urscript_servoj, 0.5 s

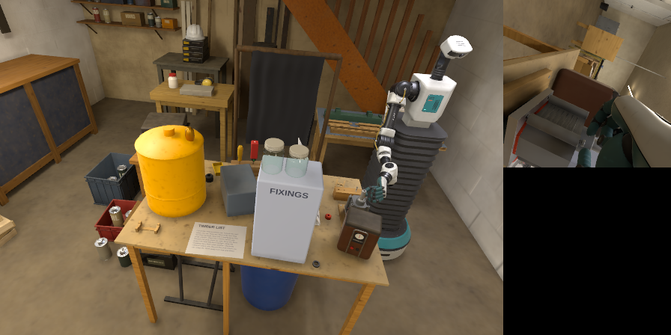R joints 24 9 61 -62 -30 -4, 627 -419 134, 30 -90 -32, 95 32 -1, 8, tips 18 30 106, 18 64 108, 6 43 71, -10 41 61, -22 39 56. Torso joints 410. Base. Camera 1765 -914 1038, -82 -7 -57, -12 99 5
servoj([0.4111, 0.1510, 1.0674, -1.0742, -0.5215, -0.0737])
rq_move(233)
set_thumb([0.018, 0.030, 0.106])
set_index([0.018, 0.064, 0.108])
set_middle([0.006, 0.043, 0.071])
set_ring([-0.010, 0.041, 0.061])
set_little([-0.022, 0.039, 0.056])
set_torso([0.410])
set_base([0.000, 0.000, 0.0000])

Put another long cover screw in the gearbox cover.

servoj([0.4369, 0.1379, 1.2950, -0.7892, -0.6759, -0.4322])
set_index([0.017, 0.064, 0.108])
set_middle([0.006, 0.043, 0.075])
set_ring([-0.010, 0.041, 0.065])
set_little([-0.021, 0.039, 0.060])
